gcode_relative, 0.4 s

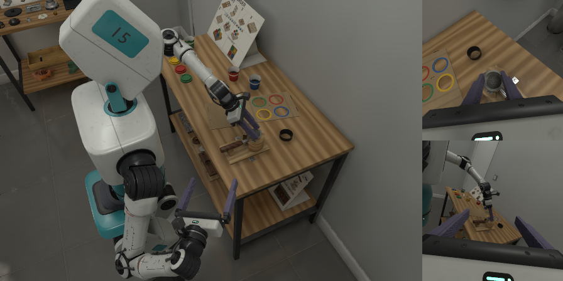R 239 -281 281, 66 75 -7, 73 -62 29, 128. L 555 -23 97, 47 -34 -81, -58 -81 0, 46. Base. Camera 43 -759 1104, 25 59 -77, 90 -43 -4

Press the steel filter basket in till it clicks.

T2 G91 G1 X0.2 Y0.9 Z-9.6
